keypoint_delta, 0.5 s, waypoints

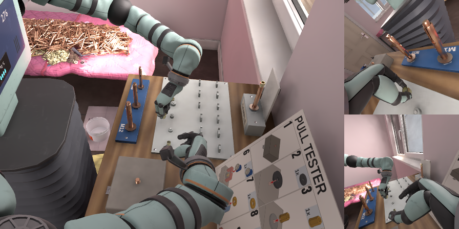R 26 492 379, -59 57 57, 69 0 72, 21, tips 13 16 104, 13 62 106, 5 37 62. L -2 630 602, -1 100 0, 57 0 82, 5, tips 13 -26 105, 13 -49 106, 5 -37 54. Base. Camera 668, 3 72 69, 100 -4 0

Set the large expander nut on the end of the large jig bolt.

R500500500503500504496500497t500501500i500500500m500500500 L444418480491499497509499499t501488496i502512496m500500500 B500500500
